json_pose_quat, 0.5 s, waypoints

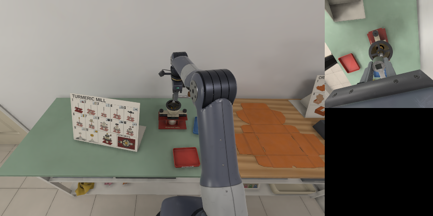R 637 152 251, 0 1 -100, 99 10 0, 31. Base. Camera 22 163 781, 70 7 -71, 11 -99 0
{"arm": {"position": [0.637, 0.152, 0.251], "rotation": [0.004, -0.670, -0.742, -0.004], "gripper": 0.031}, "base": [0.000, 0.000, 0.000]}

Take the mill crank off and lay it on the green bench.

{"arm": {"position": [0.532, 0.088, 0.132], "rotation": [0.052, -0.669, -0.740, -0.048], "gripper": 0.017}}
